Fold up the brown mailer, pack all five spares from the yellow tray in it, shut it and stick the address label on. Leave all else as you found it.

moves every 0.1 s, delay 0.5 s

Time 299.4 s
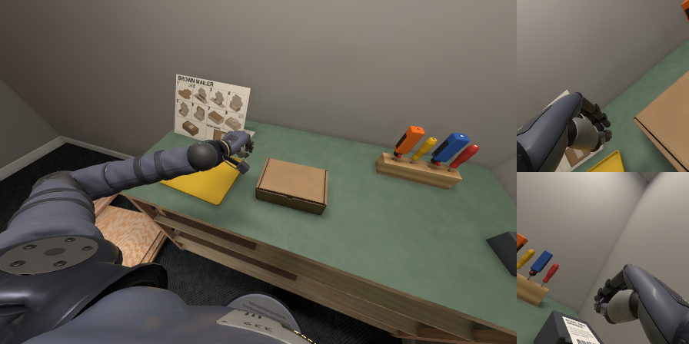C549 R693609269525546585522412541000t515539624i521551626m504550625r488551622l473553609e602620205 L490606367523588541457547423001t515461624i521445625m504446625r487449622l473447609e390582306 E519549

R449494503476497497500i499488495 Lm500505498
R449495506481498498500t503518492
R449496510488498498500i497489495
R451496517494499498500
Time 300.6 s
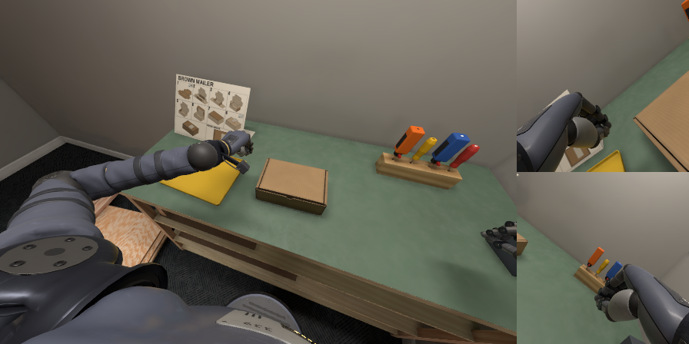C549 R631599288506586551515449585000t514545623i521551626m504549624r488551622l473553609e602607176 L490606367523588541457547423000t514454623i522447625m504449624r487449622l473447609e390582306 E519549

R463498538502505498500 L501500500500501500500
R461499536501506498500 L504501501499509502500
R459499533501506498500 L507501502497517504500
R456499530502505497500 L508501503497520505500
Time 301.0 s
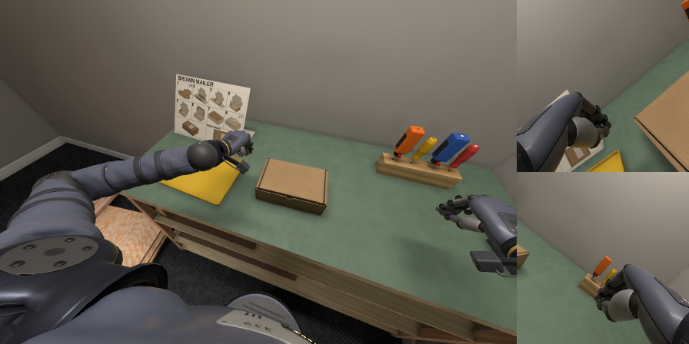C549 R615598305512585551519447583000t514545623i521551626m504549624r488551622l473553609e605612189 L490606367523588541457547423000t514454623i522447625m504449624r487449622l473447609e390582306 E519549

R454500526502505496500 L509500502497521505500
R453500523503505496500 L509500502497521504500
R452500522505505495500 L509500502497520504500
R452501522506504494500e470505524 L510500502497520504500
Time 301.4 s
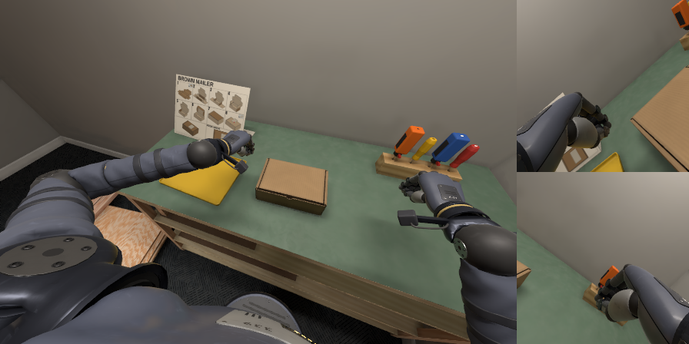C549 R598598321519584552524445580000t514545623i521551626m504549624r488551622l473553609e600621214 L491607367524589538449545426000t514454623i522447625m504449624r487449622l473447609e390581306 E519549

R451502521507504493500e488497524 L510500502497521505500
R452503520509505492500e499492527 L510500503498521505500
R452504520510505491500e492492527 L511501502497521504500
R451504519511504491500e477497523 L511501502497521504500
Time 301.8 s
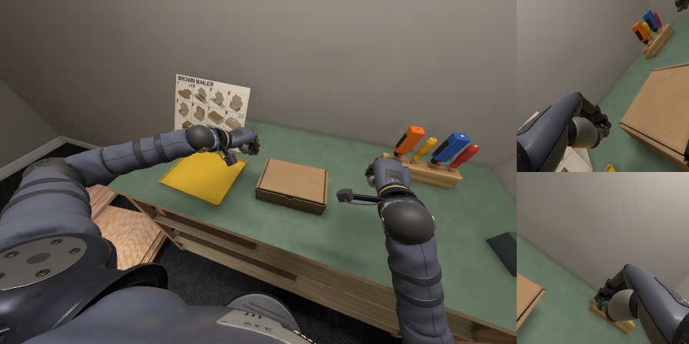C549 R579597332527580553527441576000t514545623i521551626m504549624r488551622l473553609e585628233 L495607367527593526426537444000t514454623i522447625m504449624r487449622l473447609e390574309 E519549

R449504518511504490500e468499519 L511500502497521504500
R449504517511504490500e465498519 L510500501497521505500
R453504515511504491500e471493521 L510500501498520504500
R471502508507502494500e485493515 L507501501499512503500
